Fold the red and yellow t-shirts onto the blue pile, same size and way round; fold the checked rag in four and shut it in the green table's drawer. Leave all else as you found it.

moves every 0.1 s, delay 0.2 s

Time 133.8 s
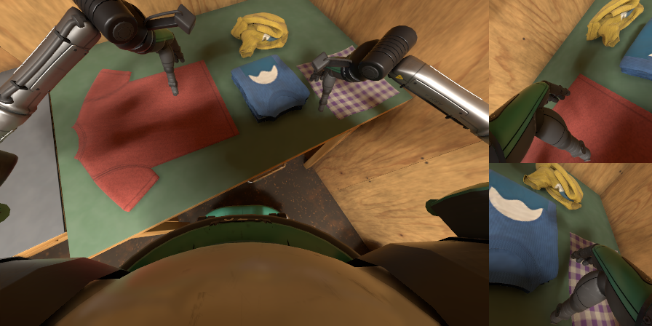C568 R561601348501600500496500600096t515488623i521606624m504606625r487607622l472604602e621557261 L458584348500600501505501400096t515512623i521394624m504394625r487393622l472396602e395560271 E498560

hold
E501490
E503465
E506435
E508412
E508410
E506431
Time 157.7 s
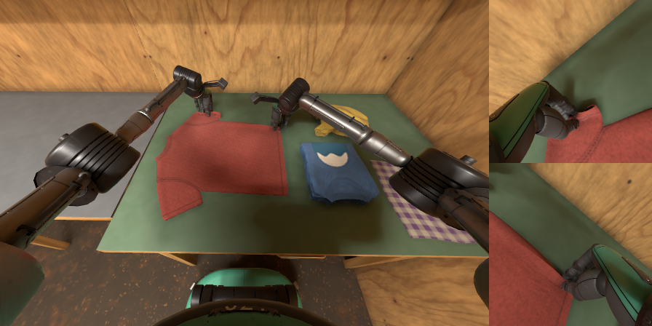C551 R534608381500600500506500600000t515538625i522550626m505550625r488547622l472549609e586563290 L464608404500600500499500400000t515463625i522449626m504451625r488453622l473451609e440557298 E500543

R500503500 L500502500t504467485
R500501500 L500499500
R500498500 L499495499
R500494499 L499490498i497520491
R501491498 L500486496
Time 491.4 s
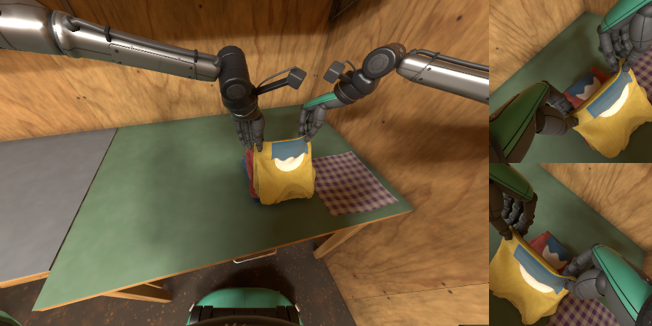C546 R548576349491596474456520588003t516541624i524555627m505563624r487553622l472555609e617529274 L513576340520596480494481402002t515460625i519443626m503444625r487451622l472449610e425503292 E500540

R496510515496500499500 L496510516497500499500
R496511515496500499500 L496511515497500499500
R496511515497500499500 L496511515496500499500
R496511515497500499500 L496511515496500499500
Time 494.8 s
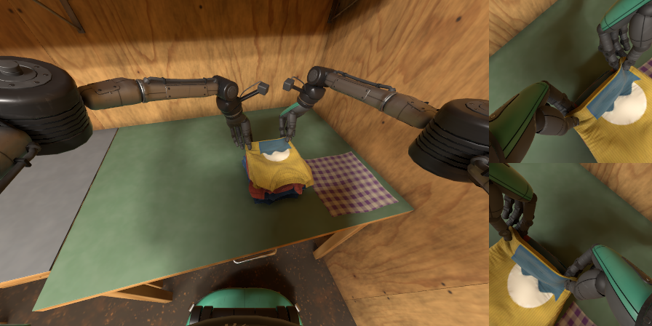C546 R542598374496588453458541581003t512541624i518557627m504563624r487555622l472557609e583539299 L507598365525588459492460409002t516460625i521442627m504443625r487448622l472447610e435528302 E500540

R499499503503500501500t501489501m499502501l500505500 L499500502m500495500r500493500l501493499
R499500502503500501500t500497500i500504500m500501500 L499499502503500500500t500503500i500498500m500499500
R499500502502500501500i500500501 L500500502i500501500
R500500502502500501500 L499500502503500501500
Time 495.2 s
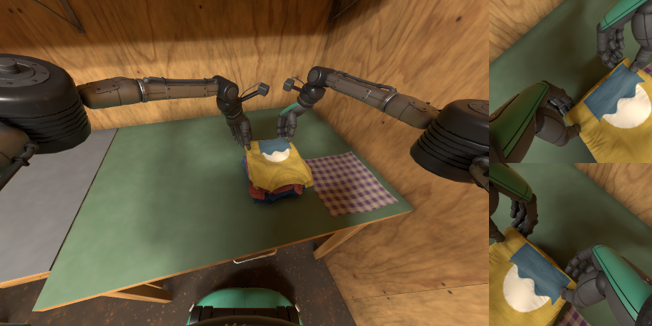C546 R542598376496590456458538582027t515525624i521567625m504568625r487566622l472568609e584539299 L507598367524589462492463408027t515474624i521432625m504432625r488435622l472431609e435527302 E500540

R499500502502500501500 L499500503t500496500r500505500l500504500
R500499502502500500500 Lt501492499i500503500m500502500l500505500
L500499500501500500500
R500499500 Lt500496500r500503500l500503500
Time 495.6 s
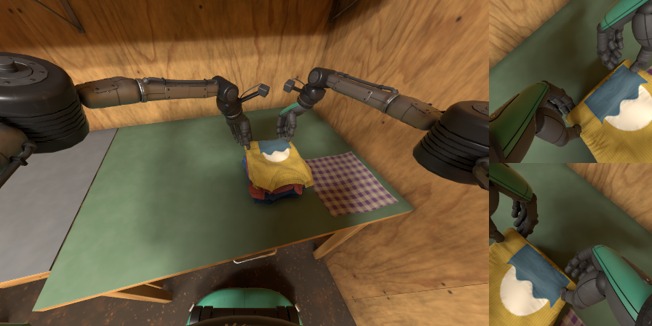C546 R542598377495591459457535583027t515526624i521568626m504568625r487568622l472569609e585539298 L506598368523591465493466406026t515474624i521433625m504433625r487433622l472431609e435527302 E500540

Lm500501500l500503500
Lt499501500m500501500r500503500
Li500501500m500502500l500502500
R500500501501500500500 L500500502501500500500t500501500r500502500l500502500
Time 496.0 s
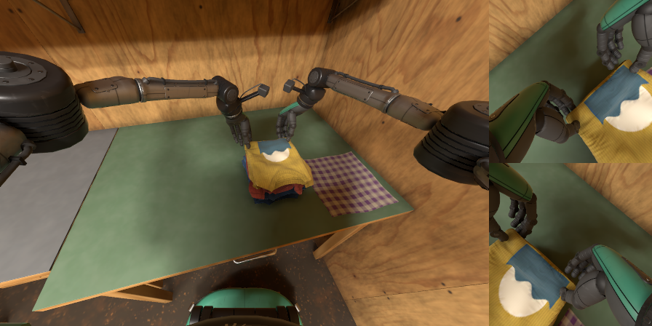C546 R542598377495591460457534584026t515526624i521567626m504568625r487568622l472569609e585539298 L506598368523591466493467406017t515467624i521435625m504435625r487438622l472437609e435527302 E500540

R499499505503500501500 L499499505503500501500t500501501
R498499508505500502500 L498499508505500501500
R497499511507500502500e502498500 L497499511507500502500e503494499
R497498511509500502500 L497498511509500502500r500501500l500501500
R497496510510500502500 L498497509509500502500t500505500i500496500m500496500r500491500l500491500
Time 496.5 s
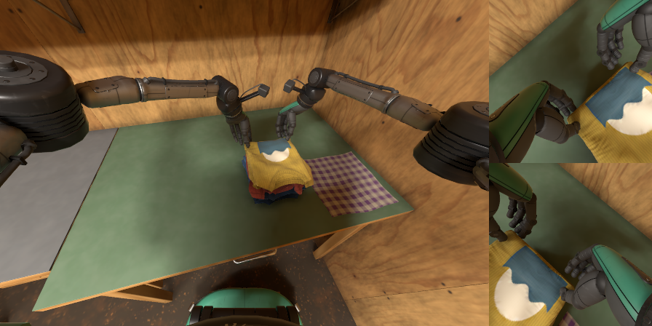C546 R541598379494593463457531585026t515526624i521567626m504568625r487568622l472569609e585539298 L506598370522592469493470405017t515469624i521436625m504436625r488441622l472439609e435527302 E500540

R498493507509500502500 L498493507509500502500r500491500
R499489505507500502500 L499489506507500502500i500497500
R499485504505500502500 L499485504506500502500
R499483502505500501500 L499483502505500501500
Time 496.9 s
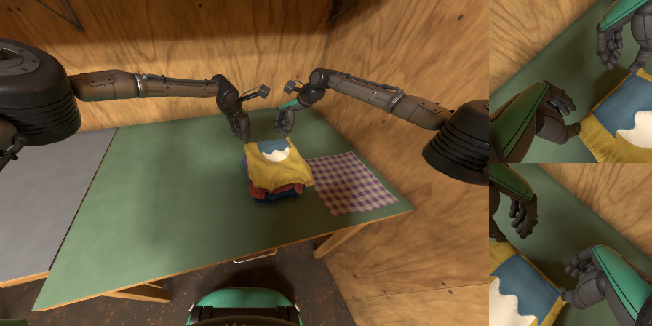C546 R540597383491596475456519588026t515526624i521567626m504568625r487568622l472569609e588538297 L505597374519596481493482402024t515472625i521433625m504434625r487434622l472432609e435523301 E500540

R500483500504500501500 L499484500504500501500
R501484498503500501500 L500484499503500501500
R501486496502500501500 L501485497502500501500
R501486495502500501500 L502485495502500500500
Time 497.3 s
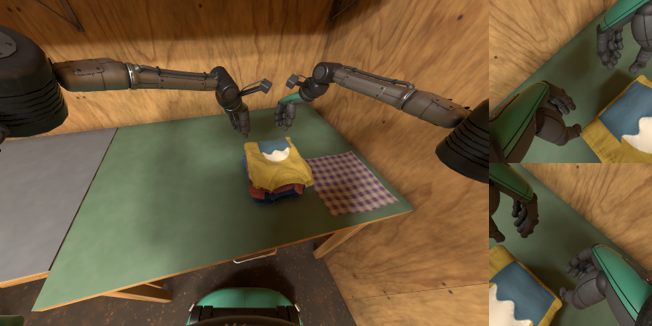C546 R540590385490598482455512589026t515526624i521567626m504568625r487568622l472569609e591536296 L504590376518598488494489401026t515474624i521433625m504433625r487432622l472430609e434519300 E500540

R501486494502500500500 L502486493502500500500e497486496
R502486492502500500500 L502486491502500500500
R503486490 L502487490502500501500
R503488488502500501500 L502489489
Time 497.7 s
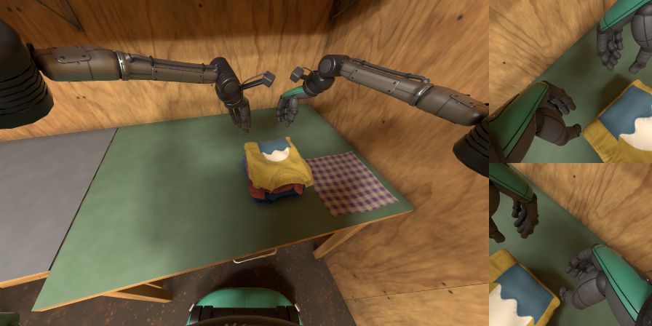C546 R540585383489598485455508589026t515526624i521567626m504568625r487568622l472569609e595534294 L505584374517598491494492401026t515474624i521433625m504433625r487432622l472430609e432515299 E500540

R502489489 L502490490501500501500
R502492491 L502491491501500500500
R501495494500500500500 L501495494501500500500
Re503496497 L501497497
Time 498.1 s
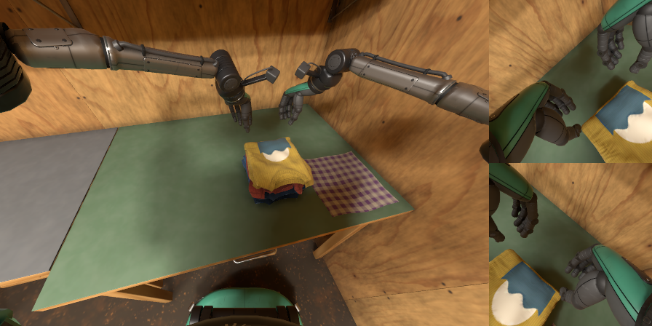C546 R541580379488599488455505589026t515526624i521567626m504568625r487568622l472569609e600532290 L506580370516599494494494400026t515474624i521433625m504433625r487432622l472430609e431510297 E500540

L500500499
R500499500
hold
hold
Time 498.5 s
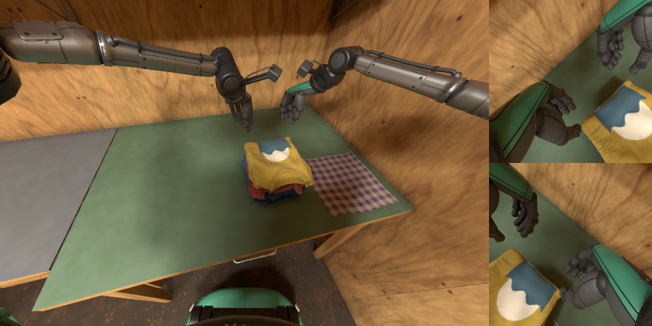C546 R541578378488599488455505589026t515526624i521567626m504568625r487568622l472569609e602531289 L506578369516599495494495400026t515474624i521433625m504433625r487432622l472430609e430509296 E500540

R495499496501503500500t500497500i500503500m500503500r500504500l500504500 L493498500500502500500t500503500i500497500m500497500r500497500l500497500
R488498491501506500500t500496500i500505500m500504500r500505500l500505500 L485498499500504500500t500505500i500496500m500495500r500495500l500495500
R480497486500510500500i500504500m500504500 L476497499501506500500t500504500i500496500m500496500r500496500
R475497482500513500500 L469497499501507500500
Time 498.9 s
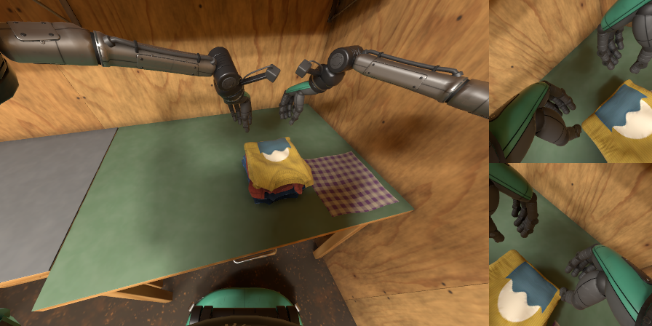C546 R540578377488599489458505591029t515525624i521569626m504569625r487570622l472571609e602531289 L504578369516599494492495400029t515475624i521431625m504431625r487430622l473428609e429509296 E500540

R471498479501515499500 L464497500501509500500e471502489
R469499478501516499500 L462498500501510500500
R468499479501516499500 L462498501501510500500
R468499479500516499500e486488508 L462499501501510500500
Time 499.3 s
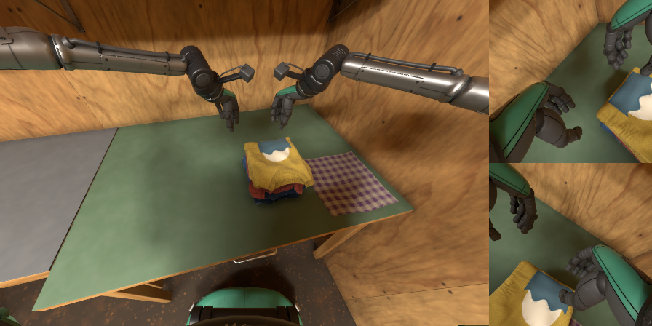C546 R530577369486599493475504597035t515522624i521572626m504572625r487573622l472574609e603528288 L491577369515599494481497402035t515478624i521428625m504428625r487427622l473425609e419510293 E500540

R468500479500516499500 L461500501501510500500
R467500480501517499500 L461501502501510500500
R467503480501517499500 L461502502501509500500
R467504480501516500500 L461504503501509500500e481512489
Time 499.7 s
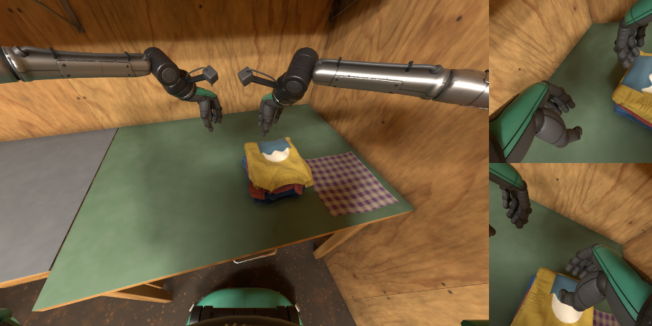C546 R517577361486599497498503600035t515522624i521572626m504572625r487573622l472574609e597524291 L475577369514599494467498405035t515478624i521428625m504428625r487427622l473425609e406514287 E500540

R467506481500516500500 L462506504501510500500e485512490
R467508481500516499500 L462508504501510501500
R469509483501516499500 L464509504501509501500
R471510484501514499500e463499510 L467509504501509500500
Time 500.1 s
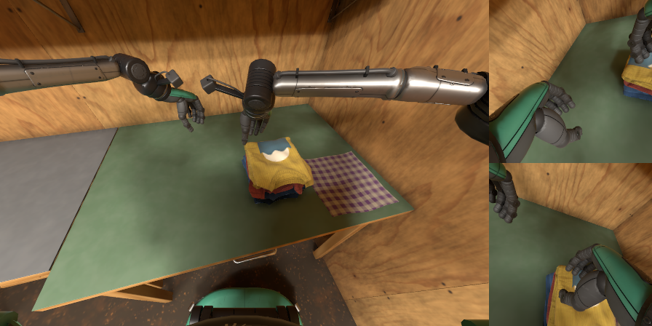C546 R503579353486599502522501598035t515522624i521572626m504572625r487573622l472574609e586522297 L459579370512599493455499411035t515478624i521428625m504428625r487427622l473425609e398520282 E500540

R477508487500511499500 L474508504501507500500
R483505491500508500500 L480506503501505500500
R491503495500505500500 L490503501
hold
